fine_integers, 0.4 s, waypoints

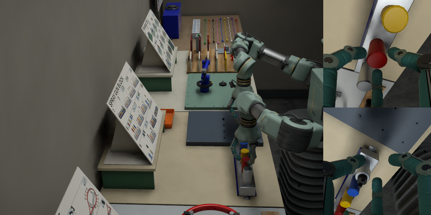R 392 -103 137, 0 0 -100, -100 10 0, 41, tips 0 -29 146, 25 14 147, -25 14 146. L 417 159 95, 0 0 -100, -70 -72 0, 38, tips 0 27 147, 24 -13 146, -24 -13 146. Base. Camera 693 1539 1037, 2 -89 -46, -100 0 -5
39168,-10279,13682,-21055,23244,25,4120,0,-2859,14628,2525,1375,14689,-2468,1417,14626,41650,15859,9475,29081,-11811,48,3850,0,2732,14679,2392,-1335,14649,-2354,-1330,14630,0,0,0

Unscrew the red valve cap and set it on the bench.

39173,-10271,13683,-21052,23241,30,4140,0,-2790,14626,2490,1330,14682,-2410,1502,14618,41697,15835,9052,23089,-21269,29,3855,0,2741,14677,2324,-1337,14638,-2306,-1334,14623,-16,11,-3
